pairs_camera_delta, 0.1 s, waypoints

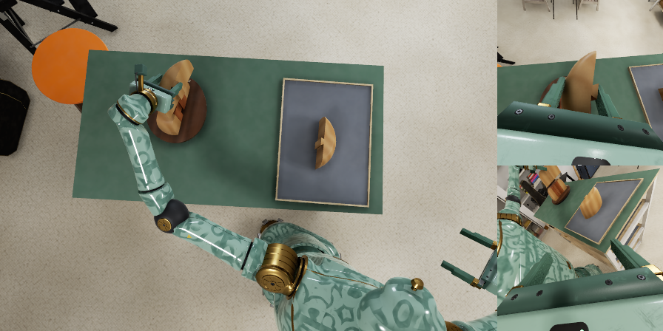R 559 224 868, -71 -41 57, 67 -63 39, 110. L -234 -243 945, 28 -57 78, 92 40 -4, 55. Base. Camera 1171, 1 -11 -99

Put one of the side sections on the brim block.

R: position x=+0 y=+0 z=+0 | L: position x=-56 y=+6 z=+1 rotation rx=+0.1 ry=-0.6 rz=-4.1 grip=-10 | base forward=+0 left=+0 turn_left=+0.0
